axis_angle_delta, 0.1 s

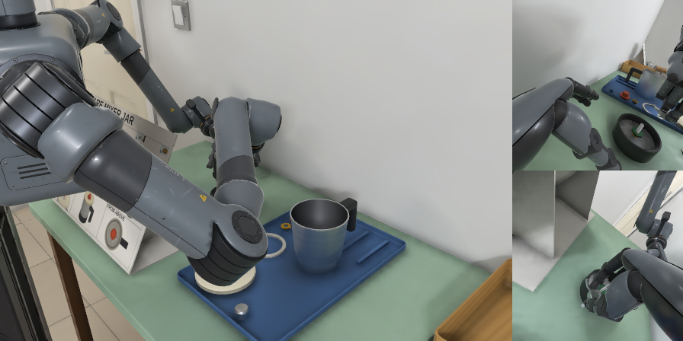R 396 77 86, -1 -2 -100, -30 95 -1, 5, tips 16 32 123, 25 61 125, 6 45 63, -14 42 56. L 455 246 67, -27 -79 -55, -92 38 -9, 96, tips 17 13 122, 29 -106 123, 6 -107 125, -13 -40 67. Base. Camera 140 -845 618, 29 84 -45, 94 -35 -4

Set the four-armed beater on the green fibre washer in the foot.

right position: 1.1 4.3 -0.1; rotation: 0.93 -0.25 -0.27 0.6; gripper: 0.0; thumb: 0.2 0.9 -0.2; index: -0.1 -0.9 -0.3; middle: 0.0 0.0 0.1; ring: 0.0 0.0 0.0
left position: 0.0 0.0 0.0; rotation: -0.98 -0.12 -0.16 0.1; thumb: 0.0 0.0 0.0; index: 0.0 0.0 0.0; middle: 0.0 0.0 0.0; ring: 0.0 0.0 0.0
base: 0.0 0.0 0.0
